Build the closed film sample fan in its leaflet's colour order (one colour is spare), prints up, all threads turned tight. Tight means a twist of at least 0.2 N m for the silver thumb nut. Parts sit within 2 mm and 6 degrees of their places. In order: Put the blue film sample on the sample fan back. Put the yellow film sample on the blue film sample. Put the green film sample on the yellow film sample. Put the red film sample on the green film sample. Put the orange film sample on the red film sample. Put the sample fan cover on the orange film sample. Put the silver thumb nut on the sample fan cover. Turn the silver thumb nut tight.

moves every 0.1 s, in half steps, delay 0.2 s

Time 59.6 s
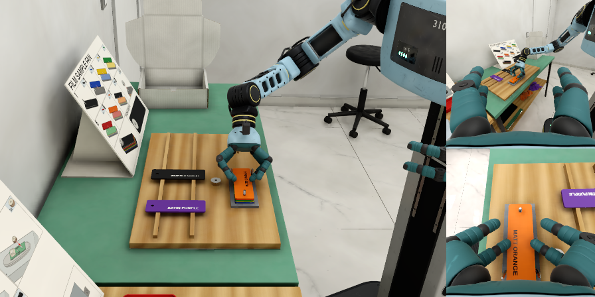C529 R522664508501574433400499498057t519463619i519536619m481523618r481477618e566620607 L599599436437507577577508563112t519566631i519434631m481434631r481566631e684543419

R502506499m500507501r500493502
R503504501m500509502r500491502
R503500505m500510501r500489502
R504498507m500508501r500487503
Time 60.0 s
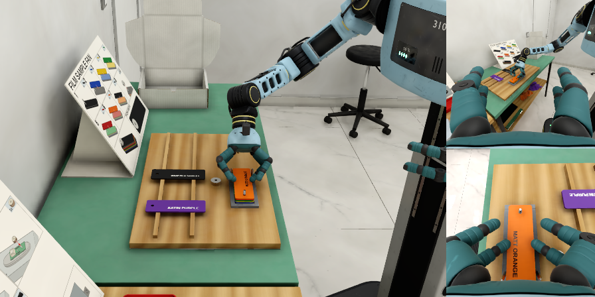C529 R522664507501574432400499498057t519463619i519536619m481527618r481475617e566620607 L599599436437507577577507563112t519566631i519434631m481434631r481566631e684543419

R502494508m500505500r500490501
Rr500496500
hold
Rr500501499
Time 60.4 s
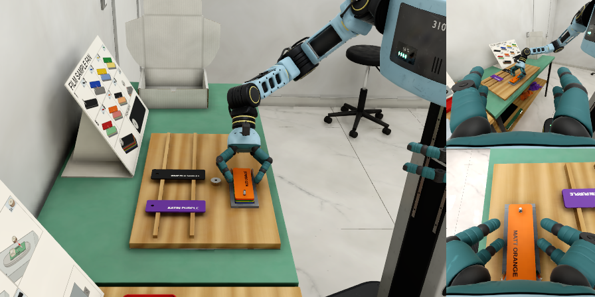C529 R522664508501574432400500498057t519463619i519536619m481536619r481463620e566620608 L599599436437507577577507563112t519566631i519434631m481434631r481566631e684543419

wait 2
R501492502500502500500
R497486504500506500500t500508494i500492494m500493494r500508494
R487478505500518500500
R473476510500532500500t500507494m500493494
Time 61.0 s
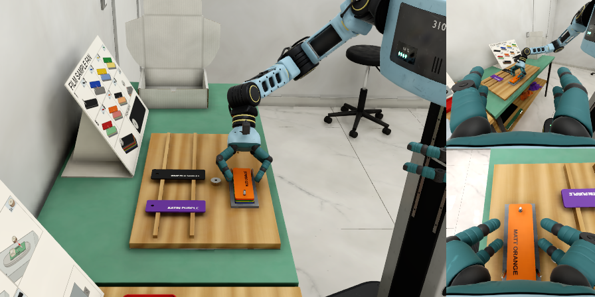C529 R522663508501573432400500498056t519464619i519536619m481536619r481464619e566620608 L599599436437507577577507563112t519566631i519434631m481434631r481566631e684543419

R456480515500552500500t500501499i500498499m500498499r500502499
R442486519498568501500t500506498i500491497m500491497r500509497
R429492524498580501500t500502499i500497499m500497499r500504499
R419494527498588501500t500506497i500491496m500491496r500509496
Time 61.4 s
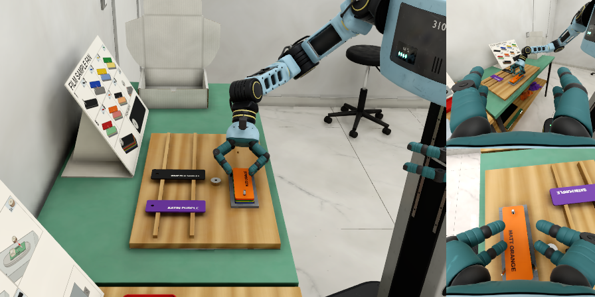C529 R518660509489574433401500516041t519471613i519529614m481529614r481471613e567620610 L599599436437507577577507563112t519566631i519434631m481434631r481566631e684543419

R414496530498592501500t500498500i500503500m500503500r500497500
R410498532498596501500i500504500m500503500r500496500
R410498532499596503500
R411500534499596503500e511534419
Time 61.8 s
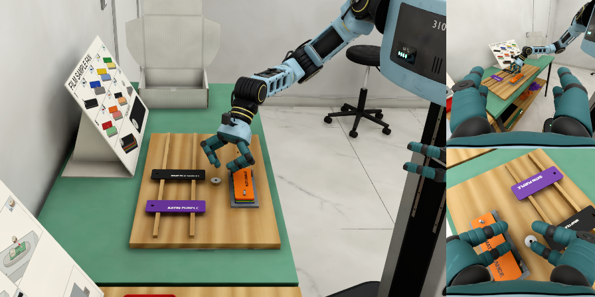C529 R504660513461573444418500558032t519475611i519523611m481524611r481476611e571624605 L599599436437507577577507563112t519566631i519434631m481434631r481566631e684543419

R417500535499596503500e504526410
R423502534499594503500m500501500e497516404
R436504529499584503500
R450506525502570504500
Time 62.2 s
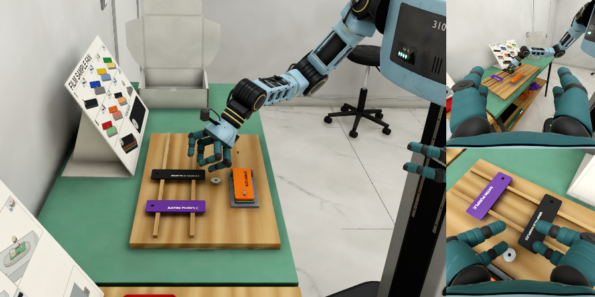C529 R492660518441573466451501587038t519473612i519527612m481527612r481473612e572628596 L599599436437507577577507563112t519566631i519434631m481434631r481566631e684543419

R466508518501550502500
R480508513501532502500
hold
R497502504501508502500
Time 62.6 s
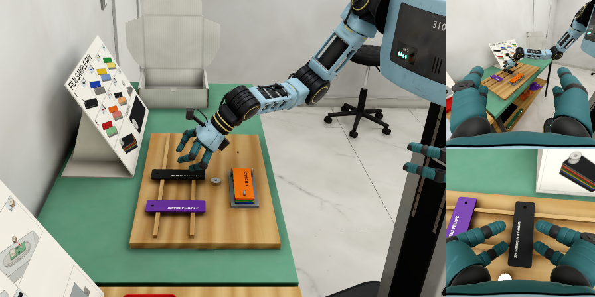C529 R482661523432573493491501600039t519473612i519528612m481527612r481473612e571629582 L599599436437507577577507563112t519566631i519434631m481434631r481566631e684543419

hold
R501500502
hold
hold
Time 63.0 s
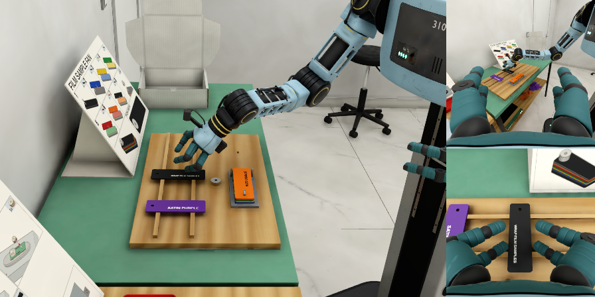C529 R481661523431572497496500600039t519473612i519528612m481527612r481473612e571629581 L599599436437507577577507563112t519566631i519434631m481434631r481566631e684543419

R496506502
R491514500
R484524500
R479530500
R479530500
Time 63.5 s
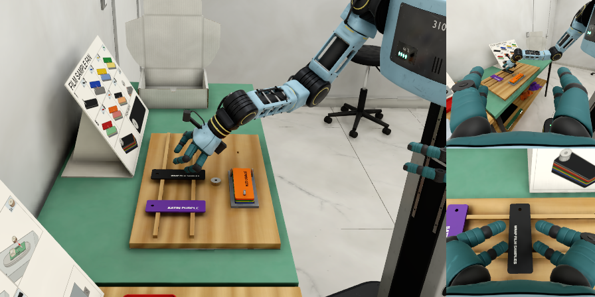C529 R480662523431572497496500600039t519473612i519528612m481527612r481473612e571629581 L599599436437507577577507563112t519566631i519434631m481434631r481566631e684543419

R482526500t500503497i500497497m500497497r500503497
R488518502t500507497i500493497m500493497r500503498
R492510502t500502498i500497498m500497498r500503498
Rt500503499i500497499m500497499r500504499
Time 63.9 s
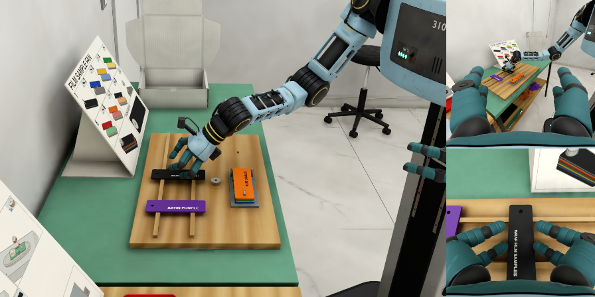C529 R477667523431572498496500600036t519474611i519526611m481526611r481474611e569628578 L599599436437507577577507563112t519566631i519434631m481434631r481566631e684543419

Rt500503499i500497499m500499499
R499504503t500503500i500497500m500499500r500502500
Rt500502499i500495498m500494498r500505498
Rt500505496i500491494m500488494r500510494
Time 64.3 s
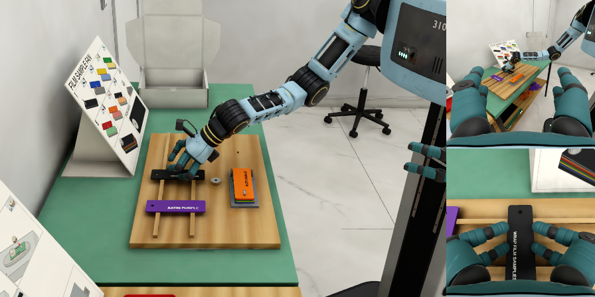C529 R476668523431572497496500600027t519479609i519522609m481524609r481475610e569628578 L600599436437507577577508563112t519566631i519434631m481434631r481566631e684543419

Rt500507494i500488491m500484490r500515491
R499502503t500505496i500492494m500486491r500514492
R501490502500498500500t500502498i500498499m500487493r500512493
R503476501500496500500t500496503i500509507m500495500r500505500
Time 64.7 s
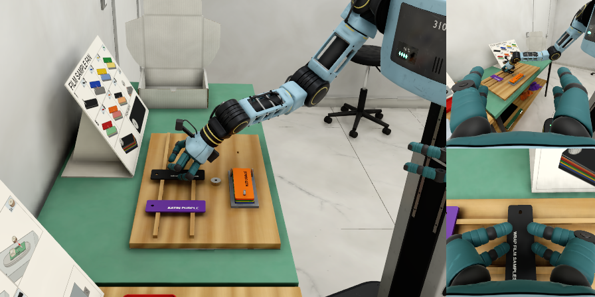C529 R476668523431572497496500600013t519483607i519512603m481524609r481475609e569628578 L599599436437507577577507563112t519566631i519434631m481434631r481566631e684543419

R510458497500484500500r500506499
R521444493500472500500m500494499r500507499e497498540
R536448487500452500500m500493498r500508498
R551460482500434500500m500492497r500509497
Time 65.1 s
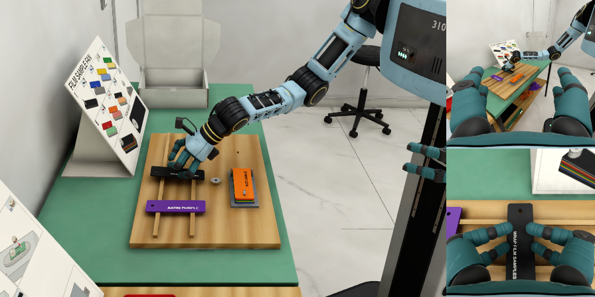C529 R476665522431572496494500600019t519481609i519516607m481524610r481475611e569628579 L599599436437507577577507563112t519566631i519434631m481434631r481566631e684543419

R564478475500420500500
R573488470500412500500m500490496r500510496
R577496470500410500500r500510495e493480585
R582498470497408499500m500489494r500511494
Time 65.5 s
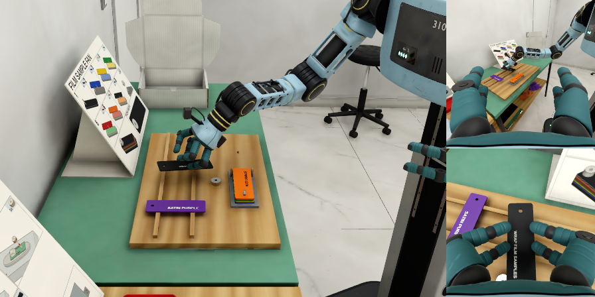C529 R483659519435572476465500594024t519480610i519520609m481524611r481476611e569628589 L599599436437507577577507563112t519566631i519434631m481434631r481566631e684543419

R582500472497408499500m500488494
R584498471497406499500m500487493r500512493
R583498474499406498500r500513492
R580498476499408498500m500486492
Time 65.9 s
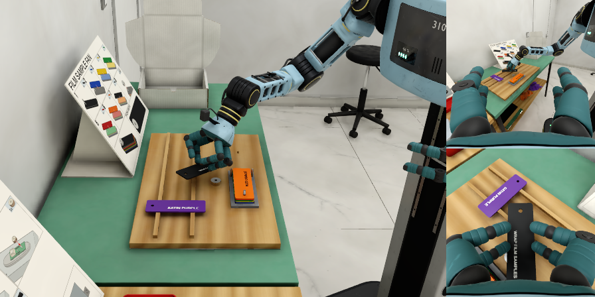C529 R497658513457572446422499562024t519480610i519520609m481524612r481476612e568623603 L599599436437507577577507563112t519566631i519434631m481434631r481566631e684543419

R573498479499416498500m500485491r500514491
R561496483497426499500m500485490
R545496487497442499500m500484490r500515490
R533498494497458499500m500484489r500516489
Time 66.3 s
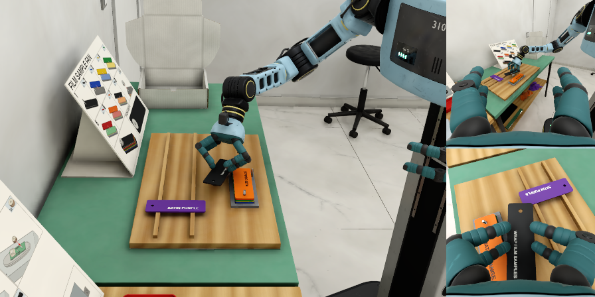C529 R510658508486573433402499520024t519480610i519520609m481524612r481476611e564619606 L599599436437507577577507563112t519566631i519434631m481434631r481566631e684543419

R519498497499474498500m500483489
Rm500483488r500517488
Rm500482487r500517487
Rr500518487
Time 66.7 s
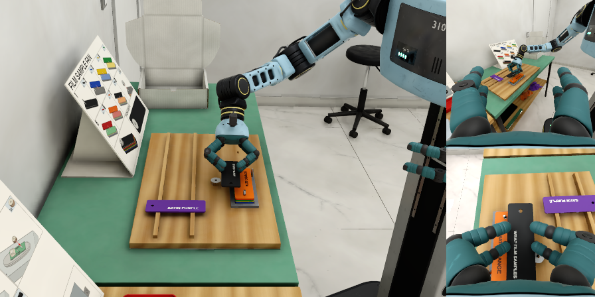C529 R515658507501572431400500498024t519480610i519520609m481524611r481476611e562618605 L599599436437507577577507563112t519566631i519434631m481434631r481566631e684543419

Rm500481486r500518486
Rr500519486
R504498503m500480485r500520485
R510498502503502501500m500480484
R517498502504502500500m500479483r500521484
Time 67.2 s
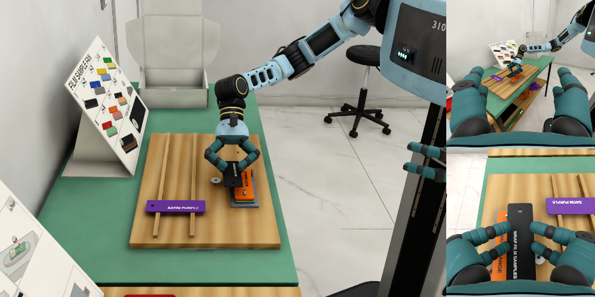C529 R515658507503572431400500496024t519480610i519520609m481524611r481476611e562618604 L599599436437507577577507563112t519566631i519434631m481434631r481566631e684543419

R529502503507502501500
R536506504510502502500m500478483r500522483
R538512503512502501500m500478482
R533514503512502501500r500523482
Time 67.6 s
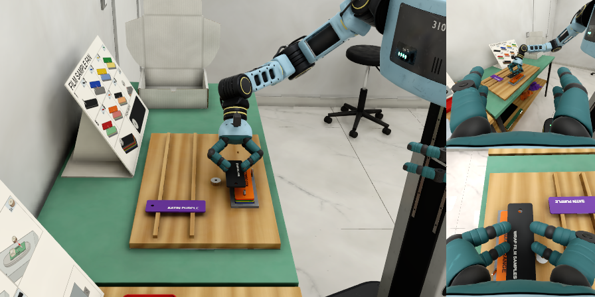C529 R518658507502574433400500497024t519480610i519520609m481524611r481476611e562618605 L599599436437507577577507563112t519566631i519434631m481434631r481566631e684543419

R522514502m500477481r500523481
R513512502r500524481
R505514502m500476480r500524480
R504514503r500525480
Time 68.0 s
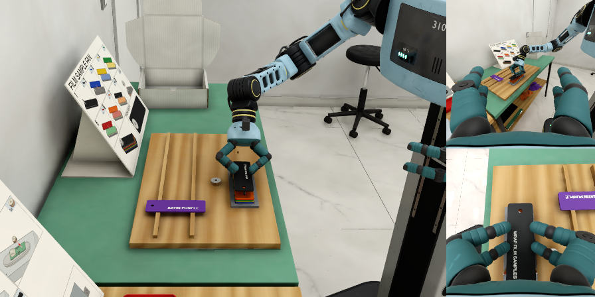C529 R522661507501578437400499498024t519480610i519520609m481524611r481476611e564619606 L599599436437507577577507563112t519566631i519434631m481434631r481566631e684543419

R502516504m500475480
R502516504m500475479r500525479
R501516502r500526479
R501512502m500474479
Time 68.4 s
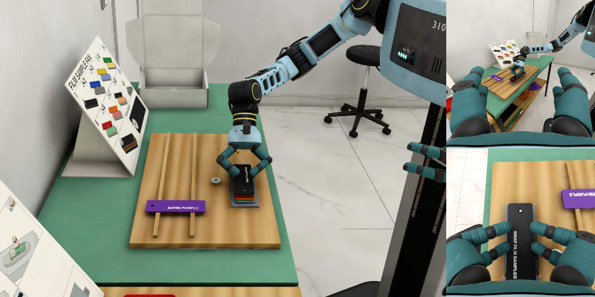C529 R522663507501578437400500498024t519480610i519520609m481524611r481476611e564619606 L599599436437507577577507563112t519566631i519434631m481434631r481566631e684543419

hold
Rm500474478r500527478
Rm500473478
Rr500528478
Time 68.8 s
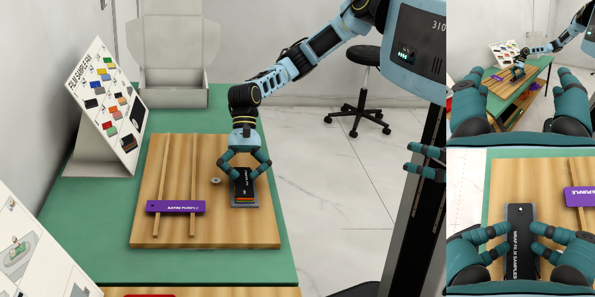C529 R522665507501578437400500498024t519480610i519520609m481524611r481476611e564620606 L599599436437507577577507563112t519566631i519434631m481434631r481566631e684543419

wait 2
Rt500488506i500513507m500479490r500522490
Rt500485509i500517510m500482498r500519498
Rm500483500r500517500
Rt500492504m500485500r500515500
Rm500487499r500512499
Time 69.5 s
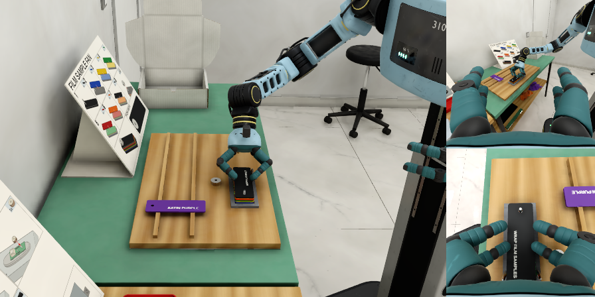C529 R522664507501578437400499498046t519468617i519531616m481524614r481476614e564620606 L599599436437507577577508563112t519566631i519434631m481434631r481566631e684543419

Rm500490499r500510499
Rm500492499r500507499
Rm500495500r500505500
Rm500498500r500502500
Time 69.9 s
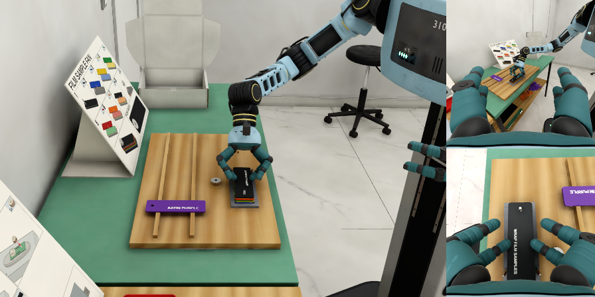C529 R522664508500578438400499498057t519463619i519537619m481523618r481476618e564619606 L600599436437507577577508563112t519566631i519434631m481434631r481566631e684543419

Rm500500501r500500501
Rm500503501r500497501
Rm500506501r500495502
R502506499m500508502r500492502
R503504501m500510502r500489502
R502500504m500510501r500487503
R503496505r500489502
R502492508r500495500
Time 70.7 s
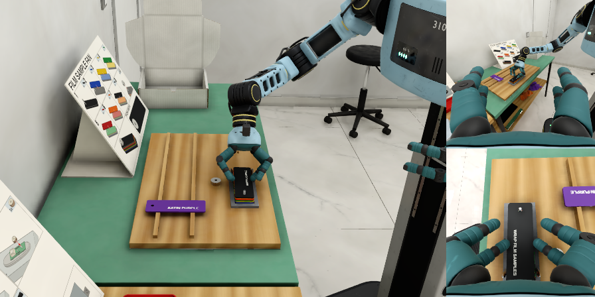C529 R522664507501578438400500498057t519463619i519537619m481531619r481470619e564620606 L599599436437507577577507563112t519566631i519434631m481434631r481566631e684543419

hold
Rr500500499
hold
hold
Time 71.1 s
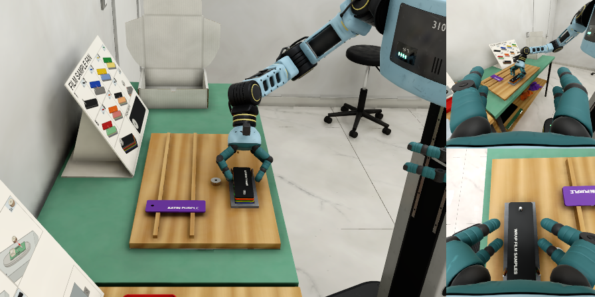C529 R522664508501578437400500498057t519463619i519537619m481536619r481463619e564619607 L599599436437507577577508563112t519566631i519434631m481434631r481566631e684543419

R501492502
R503486505
R502474508
R501468511
R500468509
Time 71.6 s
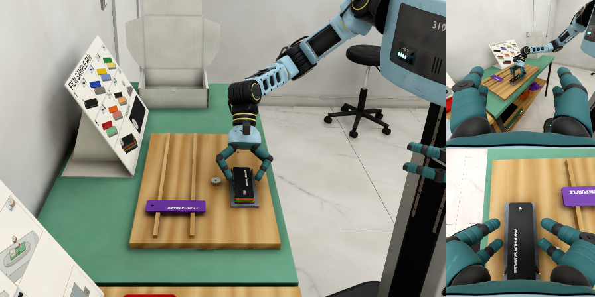C529 R522662508501578437400500498057t519463619i519537619m481536619r481463619e564619607 L599599436437507577577507563112t519566631i519434631m481434631r481566631e684543419

R500472509
hold
hold
R502496504
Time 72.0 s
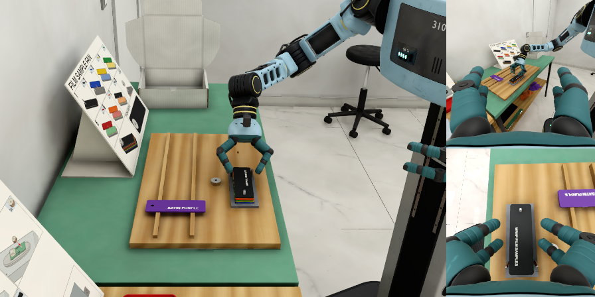C529 R522658509501578437400500498057t519463619i519537619m481536619r481463619e564618608 L599599436437507577577507563112t519566631i519434631m481434631r481566631e684543419

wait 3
Rt500499501i500502501m500502501r500499501
Rt500492507i500509507m500509507r500492507
Rt500481511i500519511m500519511r500481511
Rt500478511i500523511m500524511r500477511
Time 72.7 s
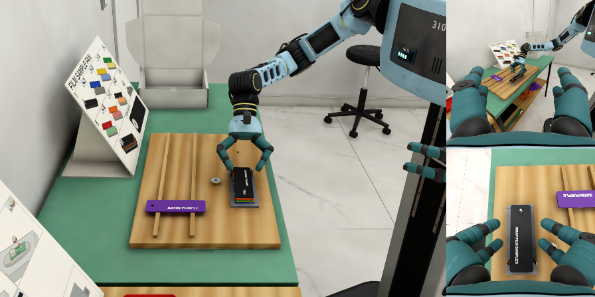C529 R522657510501578437400500498059t519462620i519537620m481537620r481463619e564617609 L599599436437507577577507563112t519566631i519434631m481434631r481566631e684543419

Rt500482506i500520506m500521506r500479506
Ri500513502m500513502r500487502
Rt500494500r500493500
Ri500503500
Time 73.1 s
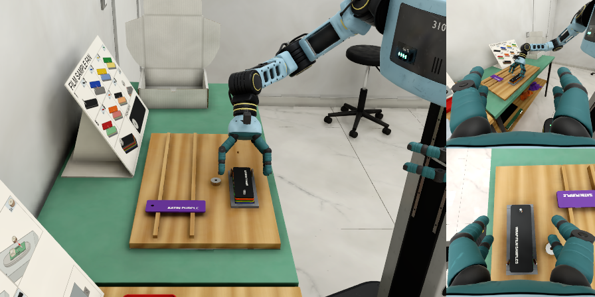C529 R522657510501578437400500498103t518440631i519559631m481560631r481441631e564617609 L599599436437507577577507563112t519566631i519434631m481434631r481566631e684543419

Rm500501500
R501498502500498500500t500512500i500488500m500488500r500513500
R498496501500494500500t500512500m500488500
R497494499503486501500t500511500i500488500m500489500r500512500
R495494498507476501500t500510499i500489499m500490499r500511499
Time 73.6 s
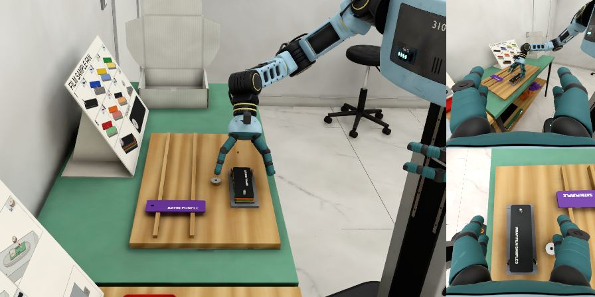C529 R522657510501578437400500498104t518440632i519561632m481561632r481439631e563617609 L599599436437507577577507563112t519566631i519434631m481434631r481566631e684543419

R492494498510462502500t500511500i500489500m500489500r500512500
R490496498515448503500t500511500i500489500m500489500r500512500
R487498498519434506500t500512500i500488500m500489500r500513500
R485498497523422508500t500511500i500488500m500489500r500512500
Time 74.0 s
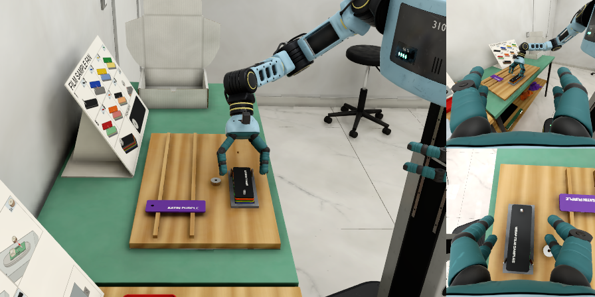C529 R522657509509580441401499484077t518454631i519547631m481548631r481454631e559616604 L599599436437507577577507563112t519566631i519434631m481434631r481566631e684543419

R482498496522414511500t500511500i500488500m500489500r500512500
R482498496521408514500t500512500i500488500m500489500r500512500
R483498498521406518500t500505500i500494500m500489500r500505500
R482498500520404521500t500505500i500495500m500495500r500505500
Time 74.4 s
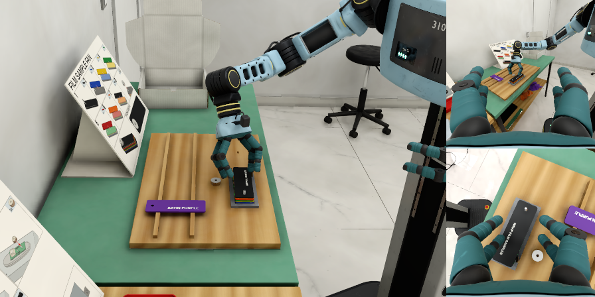C529 R519657509526587458416499446050t518467631i519534631m481535631r481467631e551611591 L599599436437507577577507563112t519566631i519434631m481434631r481566631e684543419

R481498503518404525500i500496500m500495500r500503500
R482498505513404525500t500506498i500492498m500493498r500508498
R480500506510404527500t500501500i500497500m500497500r500502500
R480500509508404528500m500499500
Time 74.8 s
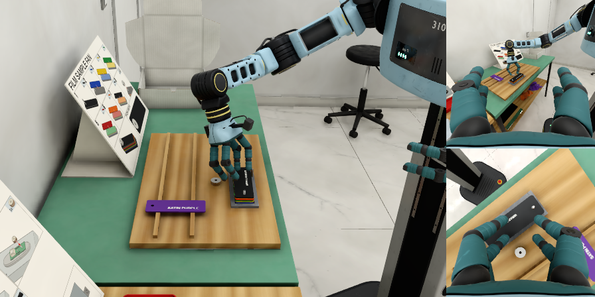C529 R517657509532593482453499411038t518474631i519528631m481528632r481473631e547604578 L599599436437507577577507563112t519566631i519434631m481434631r481566631e684543419

R479500511503404528500
R479502511500404530500e490478494
R475502513494406528500
R474502514492406527500
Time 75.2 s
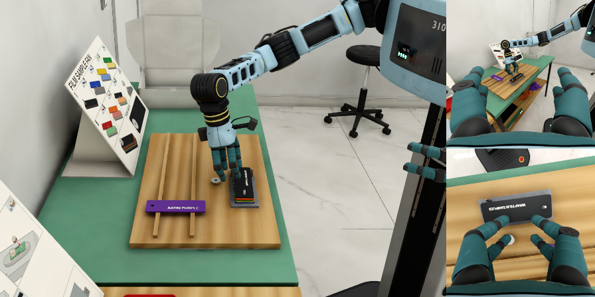C529 R514657510524597499497499400035t518474631i519525631m481525631r481475631e546601573 L599599436437507577577507563112t519566631i519434631m481434631r481566631e684543419

R474502516489406526500
R474504516487408523500
R474504516486414521500
R475506513484422517500
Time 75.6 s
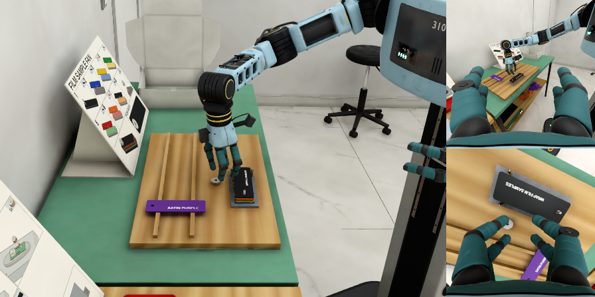C529 R509658512507600503552499414035t518474631i519525631m481525631r481475631e544599577 L599599436437507577577507563112t519566631i519434631m481434631r481566631e684543419

R479512511484434513500
R484520508487448509500
R489524508490462507500
R492524506494476506500
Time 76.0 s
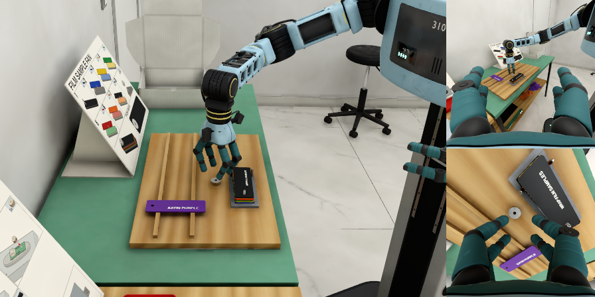C529 R504659514498600496582500443035t518474631i519525631m481525631r481475631e544599583 L599599436437507577577507563112t519566631i519434631m481434631r481566631e684543419

R496520505
R499512503498494501500
hold
hold
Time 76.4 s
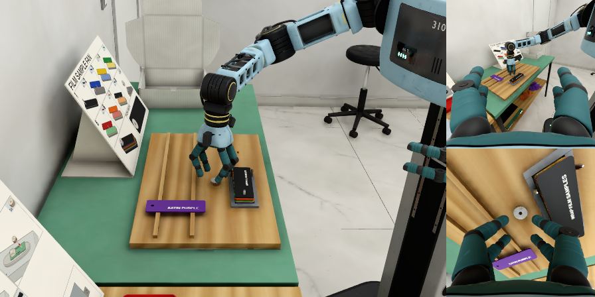C529 R503663514496600492589500454035t518474631i519525631m481525631r481475631e544600584 L599599436437507577577507563112t519566631i519434631m481434631r481566631e684543419

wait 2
R501504502
R503510501
R503520501
R504526503
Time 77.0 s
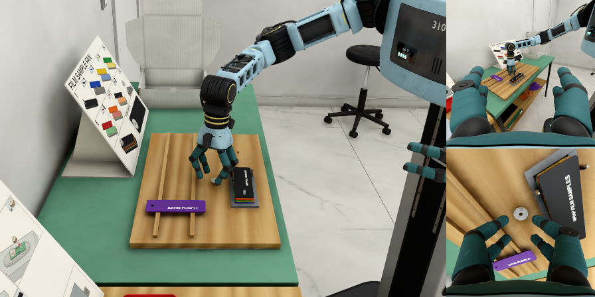C529 R503664514496600492589500455035t518474631i519525631m481525631r481475631e545600584 L599599436437507577577507563112t519566631i519434631m481434631r481566631e684543419

R504526503
R503522501
R501514502
hold
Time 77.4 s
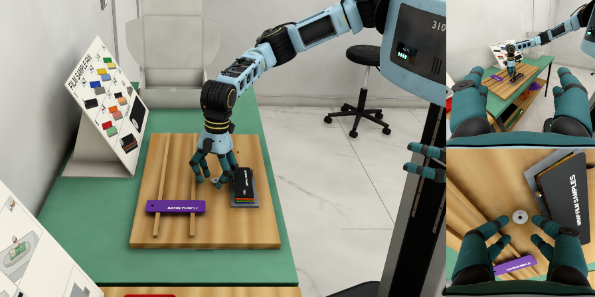C529 R503668514496600492589500455035t518474631i519525631m481525631r481475631e545602583 L599599436437507577577507563112t519566631i519434631m481434631r481566631e684543419

hold
Rt500506500i500495500m500495500r500505500
R501500502
Rt500506500i500495500m500495500r500505500
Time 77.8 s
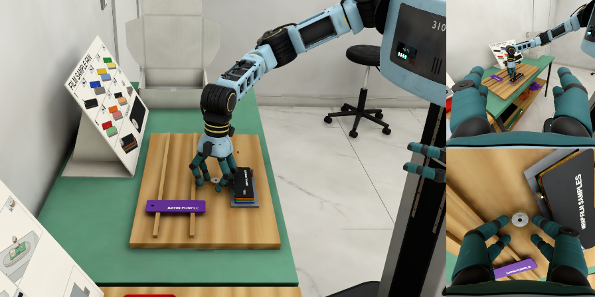C529 R503669514496600492589500455035t518474631i519525631m481525631r481475631e545602583 L599599436437507577577507563112t519566631i519434631m481434631r481566631e684543419

Rt500506500i500494500m500495500r500505500
Rm500495500r500505500
Rt500509497i500487496m500487496r500513496
Rt500516493i500477489m500478490r500522490
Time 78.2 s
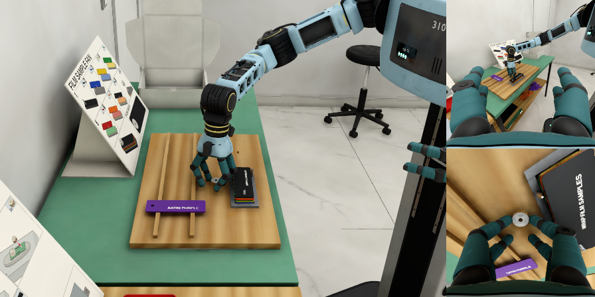C529 R503669514496600492589500455023t518480632i519520631m481520631r481480631e545602583 L599599436437507577577507563112t519566631i519434631m481434631r481566631e684543419

Ri500476489m500480490
Rt500510496i500483493m500493497r500507497
Rt500504499i500491497m500504502r500496502
Rt500506498i500489496m500502501r500498501
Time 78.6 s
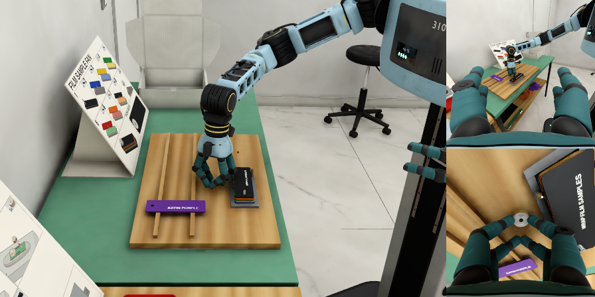C529 R503669514496600492589500455018t519484630i519518631m481506626r481494626e545602583 L599599436437507577577507563112t519566631i519434631m481434631r481566631e684543419

Ri500488496
Rt500508497i500487495m500499499r500501499
Rm500498499
Ri500486495r500502499
Rt500509497i500484494m500497499r500503499
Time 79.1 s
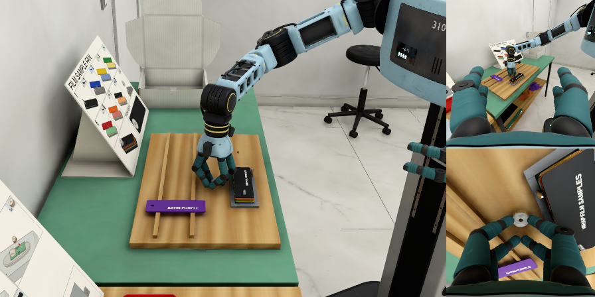C529 R503669514496600492589500455019t519483631i519518631m481507627r481493627e545602583 L599599436437507577577507563112t519566631i519434631m481434631r481566631e684543419

R503488501500496500500t500510496m500496498r500504498
R510474497500488500500i500483493
R523454483500462500500r500503499
R542442468500434500500r500503499
R562442451500402500500t500511496i500481492m500495498r500505498
R579452440500380500500m500494497e491478471
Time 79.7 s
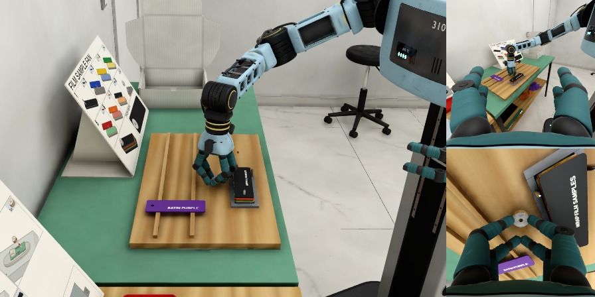C529 R505665512497600492593500464019t519483630i519518631m481506627r481493627e545601583 L599599436437507577577507563112t519566631i519434631m481434631r481566631e684543419

R591470433500366500500e494482460
R594484434499360498500
R591494440499360498500
R583498447499366498500
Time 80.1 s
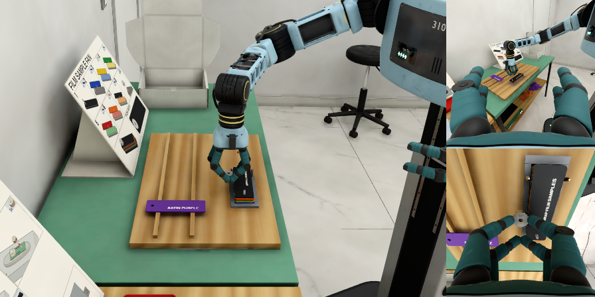C529 R517658503502600492597500526019t519483630i519518631m481506626r481494627e544598578 L599599436437507577577507563112t519566631i519434631m481434631r481566631e684543419

R567498460500390500500
R548498472500416500500
R529498487500450500500
hold
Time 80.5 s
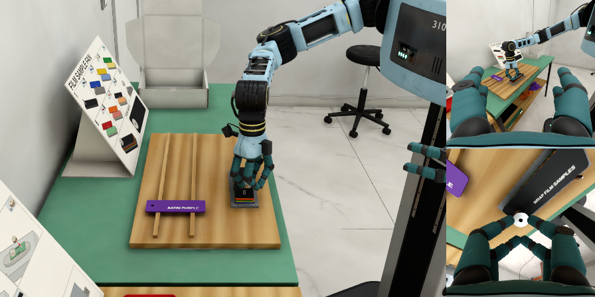C529 R529658494507600495559500581019t519483630i519518631m481506626r481494627e544597571 L599599436437507577577507563112t519566631i519434631m481434631r481566631e684543419

hold
hold
hold
hold
